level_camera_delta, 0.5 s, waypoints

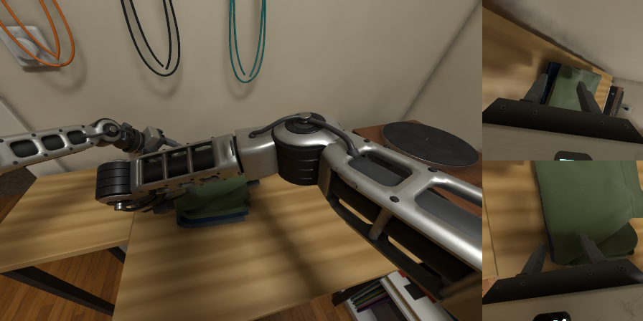R -164 393 299, 14 85 51, 91 -31 26, 65. L -234 388 483, 50 71 50, 72 -66 20, 58. Base. Head -3 41. Camera 1245, 0 66 75, 100 0 0

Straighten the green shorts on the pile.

R508466492499500507500 L479467480500498507500 B500500500 E500500
